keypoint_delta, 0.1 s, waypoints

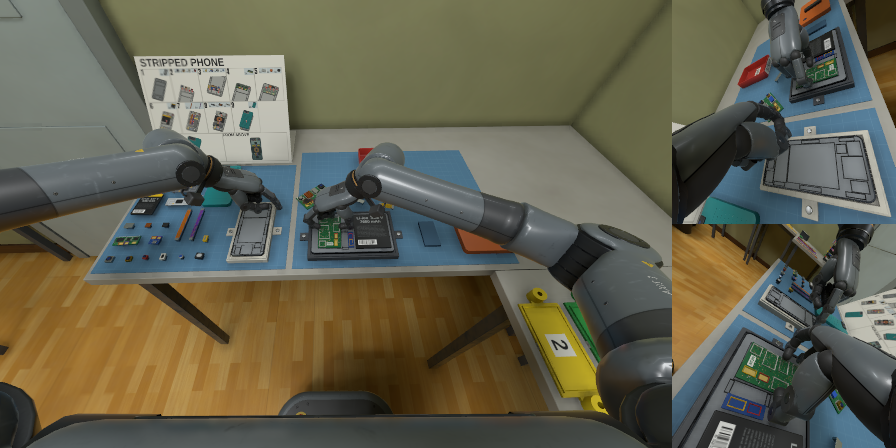R -15 513 398, -2 100 -2, -99 -1 14, 27, tips 18 17 108, 27 76 109, 6 45 64, -14 43 56. L -205 477 415, -5 100 -3, -84 -6 -54, 0, tips 35 -77 95, 30 -110 121, 6 -40 65, -13 -38 59. Base. Head 0 52. Camera 1337, 0 78 62, 100 0 0

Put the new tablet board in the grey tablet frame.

R500502500485500502515500498t502512497i499487496m500499500r500500500 L500499500500501499500501499t500500500i500501500m500500501r500500500 B500500500 E500499
